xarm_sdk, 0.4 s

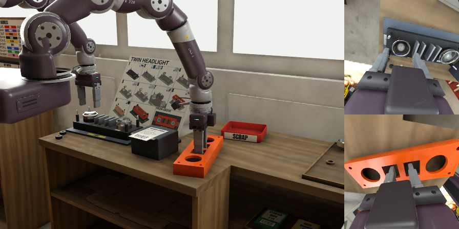R 404 -473 39, 0 0 -100, -100 -9 0, 36. L 526 35 113, 1 0 -100, -16 -99 0, 67. Base. Camera -673 -852 470, 88 39 -27, 40 -92 -1
right.set_servo_cartesian([404.5, -473.5, 39.5, -179.8, -0.2, -85.0])
right.set_gripper_position(329)
left.set_servo_cartesian([525.6, 34.8, 112.5, 179.9, -0.4, -9.0])
left.set_gripper_position(610)
base.move(0.0, 0.0, 0.0)

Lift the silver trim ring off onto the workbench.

right.set_servo_cartesian([403.7, -471.4, 55.8, -179.8, -0.1, -85.0])
left.set_servo_cartesian([526.4, 36.3, 94.1, 179.9, -0.5, -9.0])
